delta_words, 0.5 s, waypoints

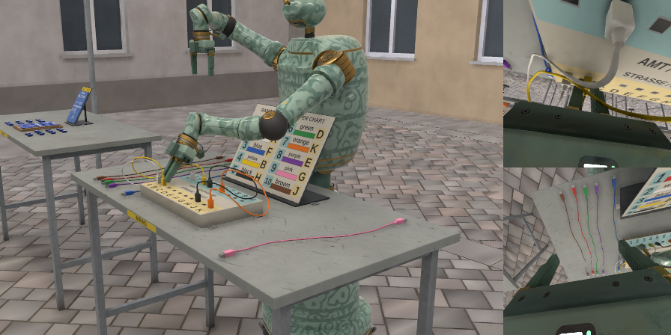R -192 160 2175, -1 100 0, 60 0 -80, 110. L -286 477 1776, -48 80 -36, 60 0 -80, 14. Base. Camera 1395, 0 24 97, 100 1 0

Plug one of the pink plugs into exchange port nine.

R left 3 down 1 near 2 tipaway 0 L right 2 up 4 away 1 tipaway 1 tipright 1 open 13 B500500500
